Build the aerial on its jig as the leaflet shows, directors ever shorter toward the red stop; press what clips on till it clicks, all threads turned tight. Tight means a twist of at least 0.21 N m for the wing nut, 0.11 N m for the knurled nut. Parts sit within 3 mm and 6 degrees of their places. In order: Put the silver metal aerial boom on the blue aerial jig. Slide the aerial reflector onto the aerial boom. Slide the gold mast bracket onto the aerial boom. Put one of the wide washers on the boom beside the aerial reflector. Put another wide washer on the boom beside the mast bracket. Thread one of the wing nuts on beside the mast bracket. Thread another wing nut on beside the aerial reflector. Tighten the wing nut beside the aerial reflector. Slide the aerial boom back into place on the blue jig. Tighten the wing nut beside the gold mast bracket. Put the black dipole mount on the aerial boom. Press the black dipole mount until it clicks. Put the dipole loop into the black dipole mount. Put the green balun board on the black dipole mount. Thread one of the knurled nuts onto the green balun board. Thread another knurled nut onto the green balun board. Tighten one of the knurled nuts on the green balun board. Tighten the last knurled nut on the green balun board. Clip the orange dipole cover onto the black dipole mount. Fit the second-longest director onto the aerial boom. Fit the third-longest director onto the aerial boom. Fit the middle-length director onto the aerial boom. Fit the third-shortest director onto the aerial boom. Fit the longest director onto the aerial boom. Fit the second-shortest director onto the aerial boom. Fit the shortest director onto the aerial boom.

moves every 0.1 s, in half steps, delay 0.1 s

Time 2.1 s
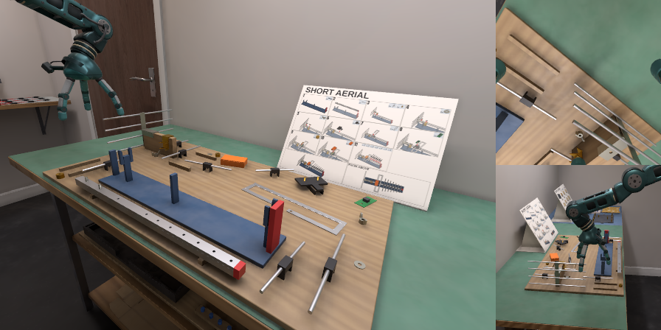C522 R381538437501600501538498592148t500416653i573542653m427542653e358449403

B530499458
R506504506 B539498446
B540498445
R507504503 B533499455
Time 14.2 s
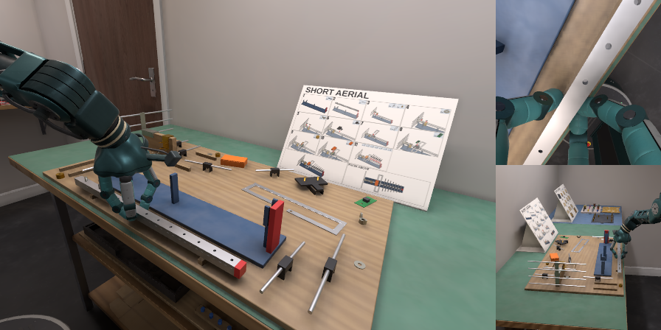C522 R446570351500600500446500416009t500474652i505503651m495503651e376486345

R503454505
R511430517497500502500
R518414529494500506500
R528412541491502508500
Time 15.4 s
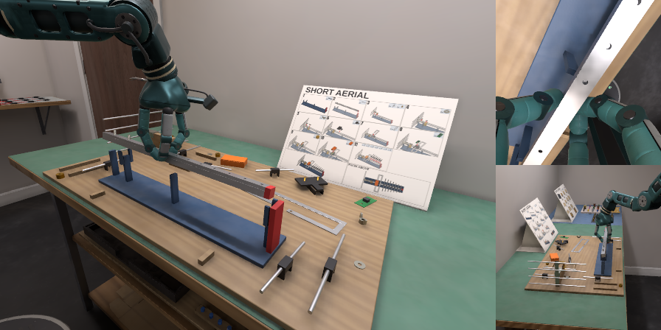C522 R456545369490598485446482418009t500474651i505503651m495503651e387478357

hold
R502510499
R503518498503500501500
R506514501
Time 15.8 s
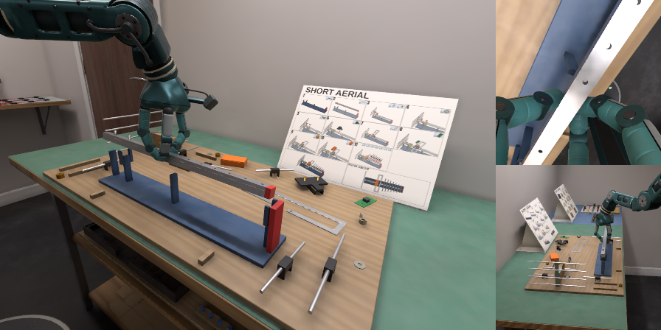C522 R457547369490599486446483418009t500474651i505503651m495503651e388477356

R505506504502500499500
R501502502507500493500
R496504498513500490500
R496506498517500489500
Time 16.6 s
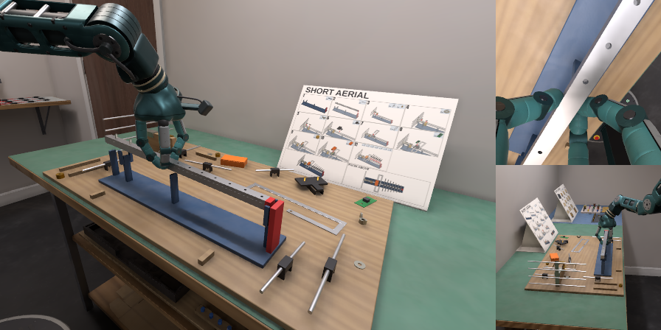C522 R457550369500600501445501417009t500475651i505503651m495503651e382482352

R500504500
hold
hold
R504504500
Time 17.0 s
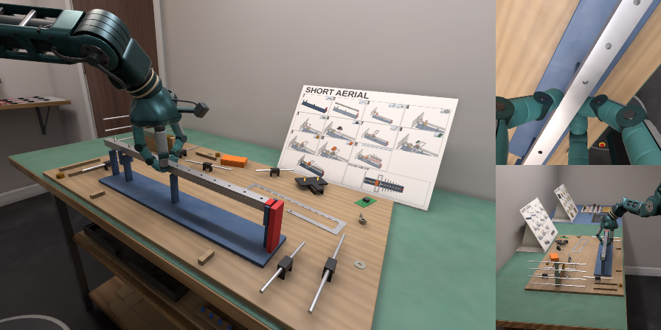C522 R457551368503600505445506417009t500475651i505503651m495503651e380483351

R506506499
R508506497
R510502496
R511500495
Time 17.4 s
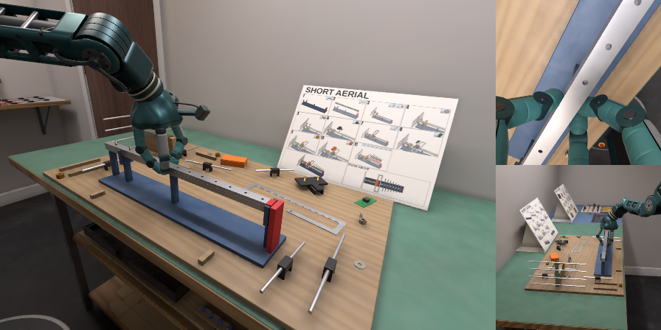C522 R457553368503600505445506417009t500475651i505503651m495503651e382482351

R511500495
hold
R510502496
hold
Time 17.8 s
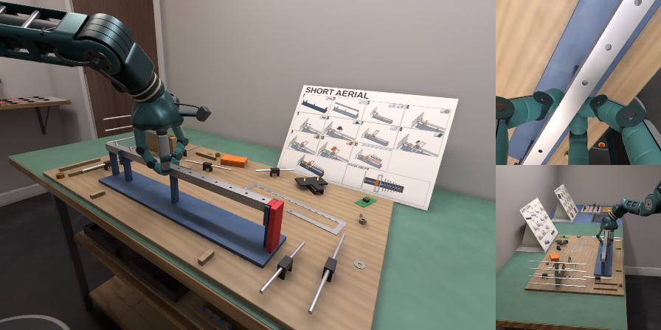C522 R458553368503600506445506416009t500474651i505503651m495503651e383482350

R508504497t500519491i477487482m523487481
Rt500507498i492495495m509495495
R508504497500500500500t500499500i501500500m499500500
Rt500499500
Rt500499500i501501500m499501500
Rt500498499i501501499m499501499
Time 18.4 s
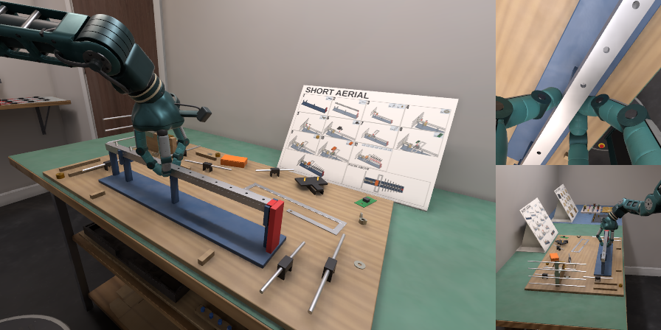C522 R458553367503600506445506416014t500472652i507504652m492504652e383481350

Rt500494500i506504500m495503499
Rt500488500i519511500m483510499
Rt500488501i526515500m475514499
Rt500494501i517510501m483510501
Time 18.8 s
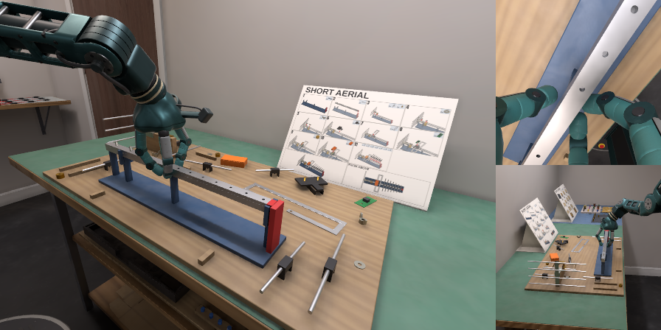C522 R459553367503600506445506417036t500463652i518511652m482510651e383481350

Rt500500501i506504501m493504501
Rt500503500
Rt500504500
Rt500504500
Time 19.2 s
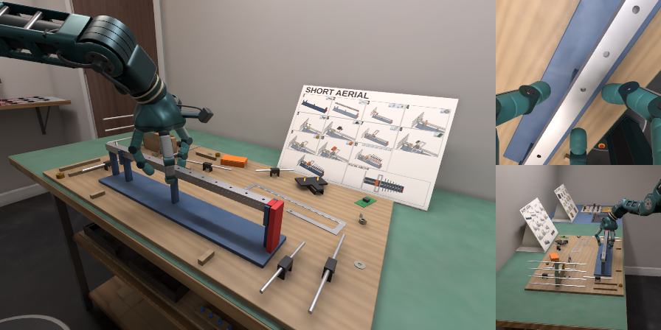C522 R459553367503600506445506417056t500461653i530517652m470517652e383481350

Rt500504500
R501496502t500503500
R500474504
R499448513t500497500i503502500m497502500
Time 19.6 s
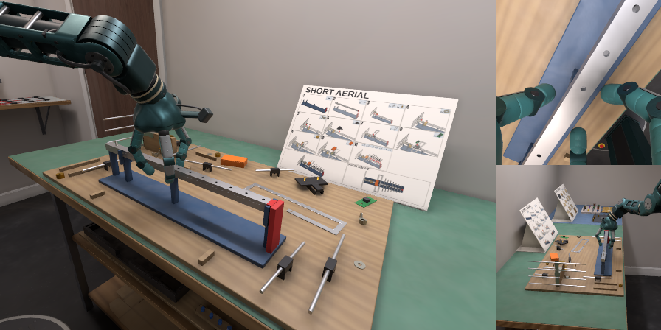C522 R459553368503600506445506417052t500466653i529517653m471517652e383482350

R495436534503500501500t500493500i506504500m493504500
R492438559504500502500t500493500
R488456590506500506500m496502500
R481478613507500507500
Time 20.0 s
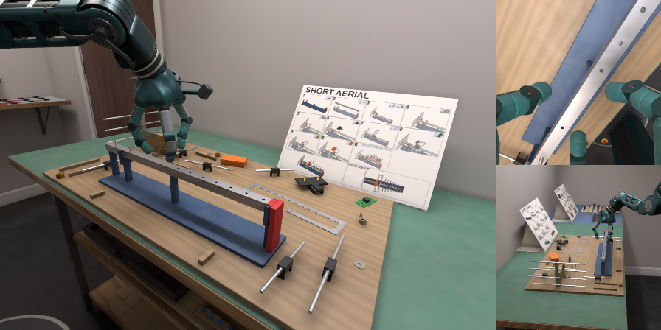C522 R458540376502600508445508417065t500459653i535520653m465520652e381483355

R476494624507500507500
R470498625507498507500
R460498621505498508500
R454500618505500508500
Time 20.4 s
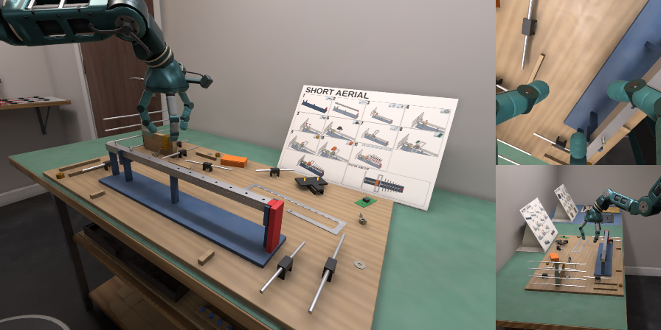C522 R453538399497599512445508417066t500459653i535520653m464521652e380483362

R448500617505500508500
R443500613504500510500
R437498610504498510500
R433500608502498511500
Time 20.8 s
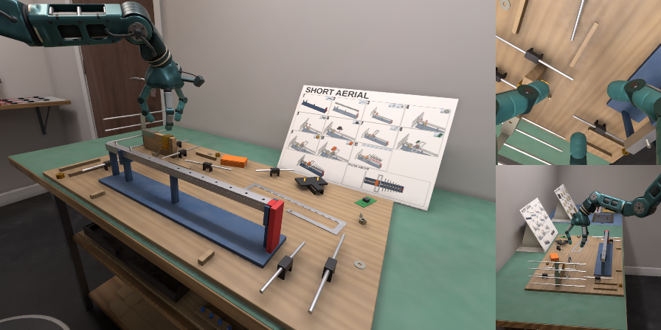C522 R441538423490599514445506417066t500459653i535520653m464521652e377482372

R426504605502500511500
R425512599502500511500
R430534581501498509500
R441554565500498507500
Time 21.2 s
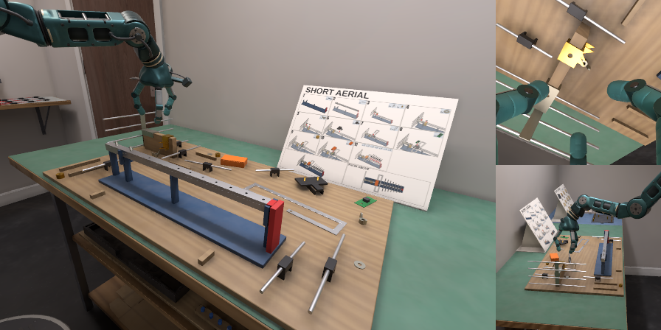C522 R424540447482597515445502416066t500459653i535520653m464521652e373481384

R460560542499500506500
R477552524
R491530508
R497512502
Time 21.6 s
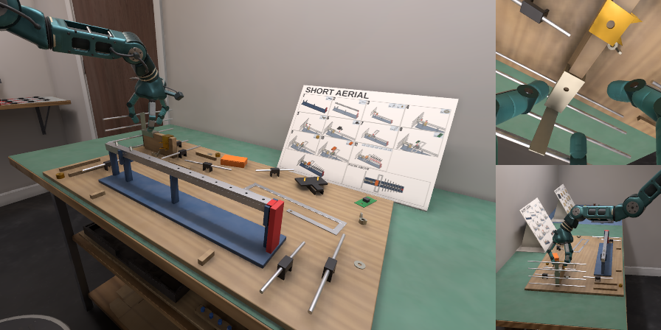C522 R416552455478597514446500416066t500459653i535520653m464521652e372478389

hold
hold
R499510498501502502500
R499522498501504502500
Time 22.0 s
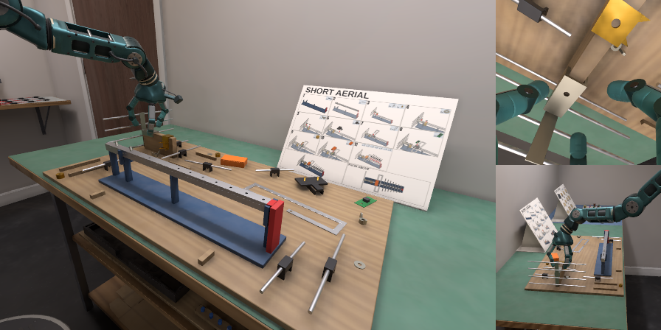C522 R416552455479597514446500416066t500459653i535520653m464521652e372478389

R500526500
R501522502
R500516500
R499512498
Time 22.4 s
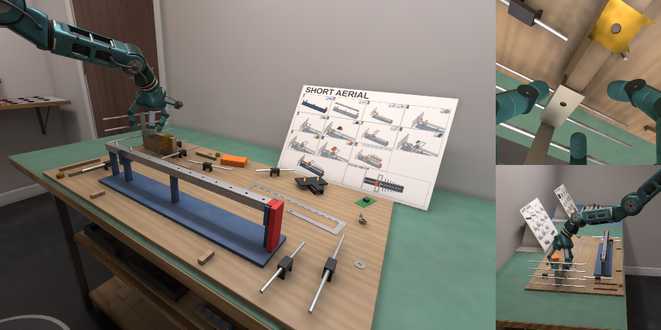C522 R416557455478596515444500417066t500459653i535520653m464521652e374477390

hold
hold
hold
Rt500505500i496497500m504498500
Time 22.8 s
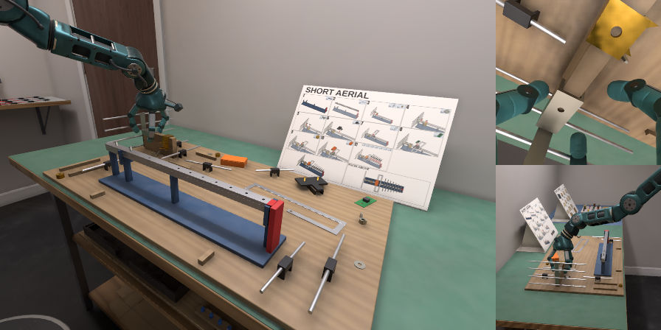C522 R416558455478596515444500417066t500459653i535520653m464521652e374476390

hold
Rt500505500i495497500m504498500
Rt500505500i495497500m504498500
Rt500506500i496497500m504498500
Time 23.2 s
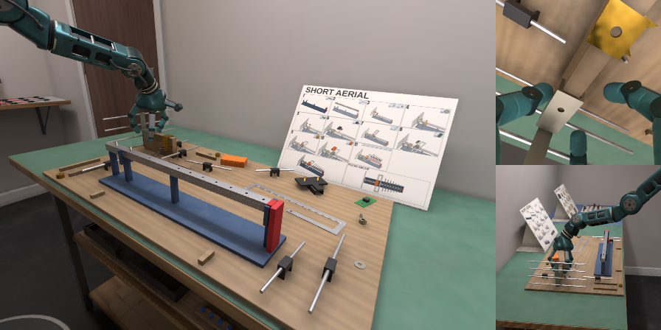C522 R416558455478596515444500417056t500464653i531518653m468518652e374476390

R500500500t500500499i495497500m504498500
Rt500499499i496497500m504498500
Ri496497500m504498500
Ri495497500m504498500
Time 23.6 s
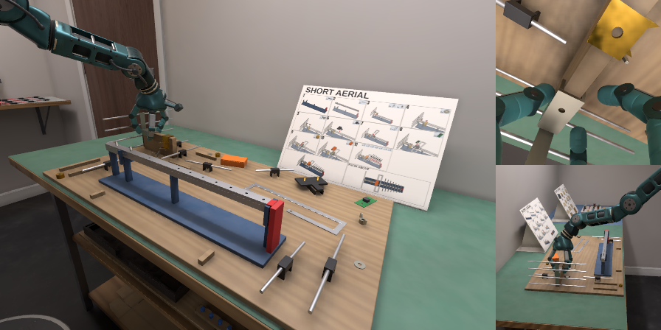C522 R416558455478596515444500417048t500464652i525515653m473516652e374476391

Ri495497500m504498500
Ri495497500m504498500
Ri495497500m504498500
Ri495497500m504498500
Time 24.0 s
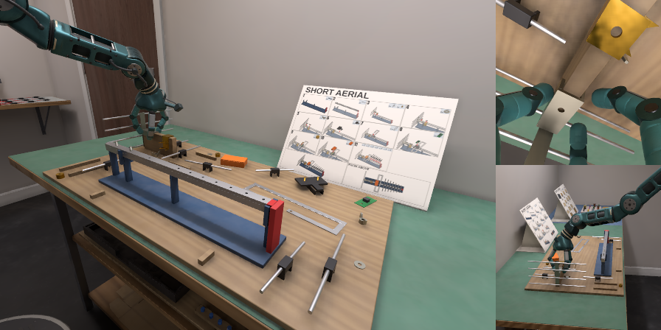C522 R416558455478596515444500417041t500464652i520511653m477513652e374476391

Ri495497500m504498500
Ri495497500m504498500
Ri495497500m504498500
Ri495497499m504498500
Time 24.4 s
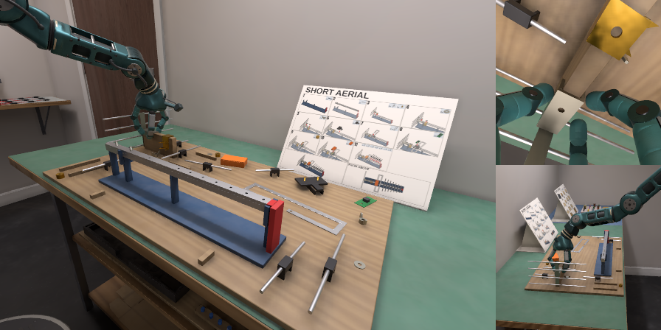C522 R416558455478596515444500417034t500464652i514508653m481511652e374476391

Ri495497499m504498500
Ri495497500m504498500
Rm504498500
Ri498499500m504498500
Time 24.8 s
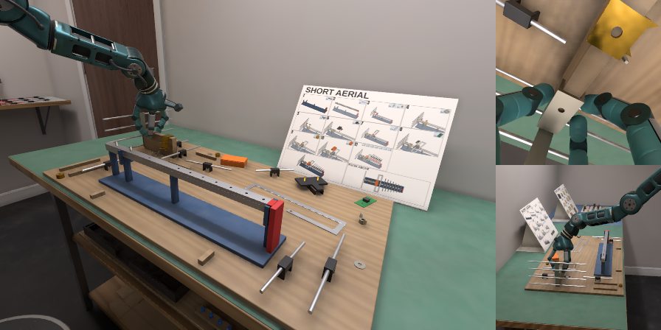C522 R416558455478596515444500417026t500464652i509505652m486508652e374476391

Ri501500499m504498500
Rm504498500
Rm504497500
Rm505497500
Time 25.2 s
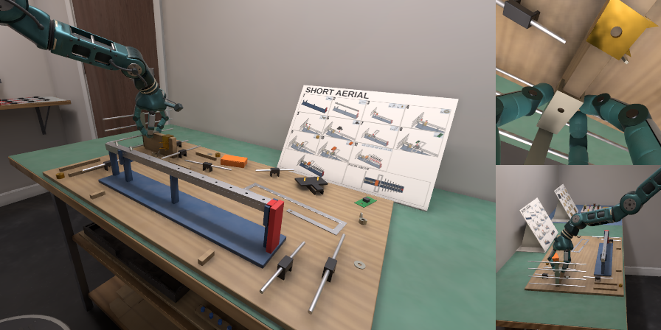C522 R416558455478596515444500417022t500464652i508505652m490506653e374476391

hold
Rt500505499i495497497m506496496
Rt500516496i483490489m518490487
Rt500525490i473484478m527484476
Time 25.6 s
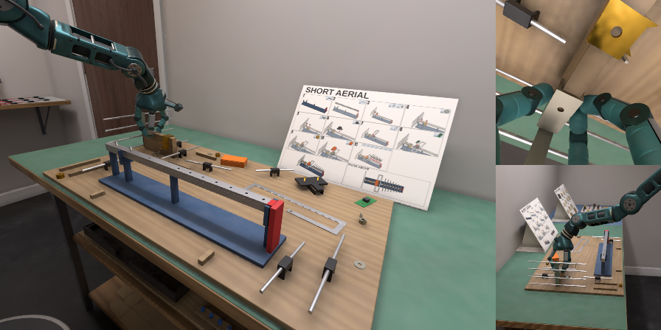C522 R416558455478596515444500417019t500464652i508505652m493504653e374476391

Rt500527489i472484476m529483474
Rt500527489i472484476m530483474
hold
hold
R500478500
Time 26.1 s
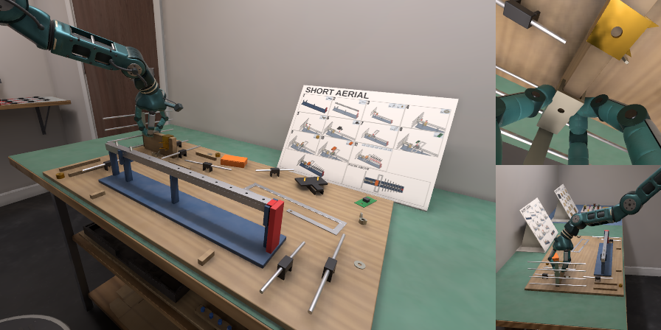C522 R416558455478596515444500417014t500466652i505503650m495503651e374476391

R500456500
R500444500
R499444498
R499444498
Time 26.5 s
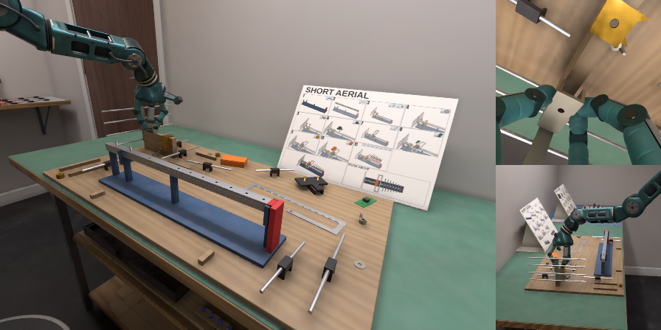C522 R416551455478597515444500417014t500467652i505503650m495503651e372479388

R500444500
R502442499
R504440491
R511448453
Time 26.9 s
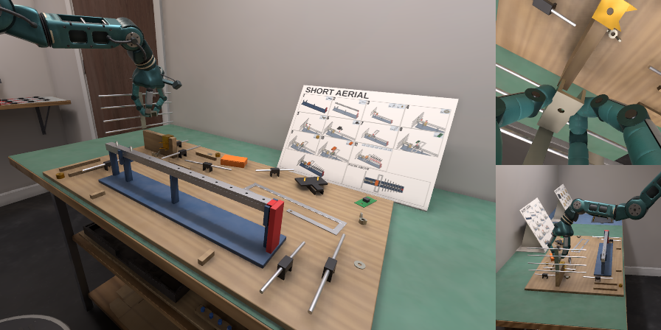C522 R416538454479597515444500417014t500467652i505503650m495503651e370481386

R516460412
R518478385
R514492376499500503500
R505500372
